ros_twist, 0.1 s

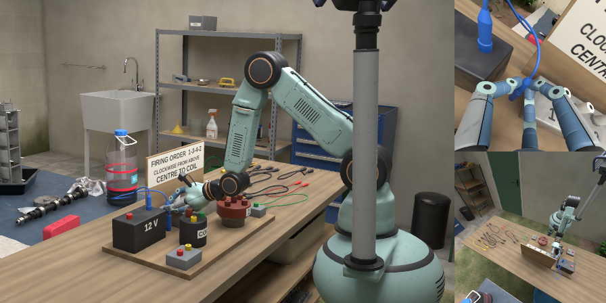R 585 47 940, 88 6 -46, 7 -100 1, 6, tips 0 -23 146, 5 1 147, -5 1 147. Base. Camera -308 1262 1491, 48 -84 -24, -86 -50 3

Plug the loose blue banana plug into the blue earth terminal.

twist: {linear: {x: -0.009, y: -0.007, z: -0.013}, angular: {x: 0.00, y: 0.00, z: 0.00}}
gripper: {position: 0.021}
thumb: {thumb_x: 0.000, thumb_y: 0.000, thumb_z: 0.000}
index: {index_x: 0.000, index_y: 0.000, index_z: 0.000}
middle: {middle_x: 0.000, middle_y: 0.000, middle_z: 0.000}
cmd_vel: {linear: {x: 0.000, y: 0.000}, angular: {z: 0.00}}
